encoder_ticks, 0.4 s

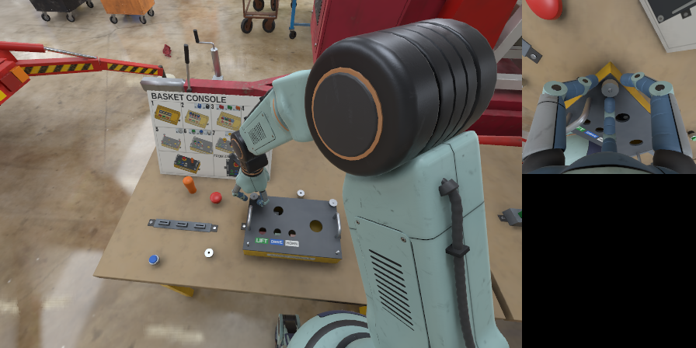R joints -35 32 108 -5 35 110, 387 274 78, 0 1 -100, 31 -95 -1, 38, tips 0 -26 146, 24 13 147, -23 14 146. Torso joints 310. Base. Camera 41 217 701, 57 5 -82, 10 -100 0
1655,2409,3282,1995,2449,3303,38,0,-26,146,24,13,147,-23,14,146,310,0,0,2048

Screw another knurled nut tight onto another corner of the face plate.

1627,2351,3278,1998,2512,3250,44,0,-30,146,26,15,146,-25,15,146,310,0,0,2048
